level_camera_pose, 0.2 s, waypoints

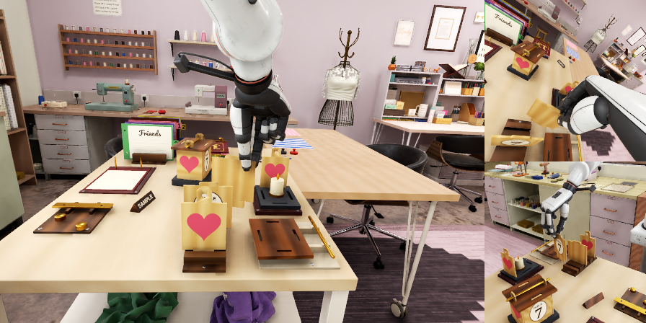R 22 182 578, 1 100 8, 28 -8 96, 0, tips 21 57 176, 34 77 178, 9 78 178, -15 60 80, -31 60 72. Base. Camera 1194, 2 31 95, 100 -5 0
R506545394501600508528492596000t500500500i500500500m500500500r500500500l500500500 B500500500

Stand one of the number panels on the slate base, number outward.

R510545395503600508542492590001t502519494i498490496m499492496l501500500
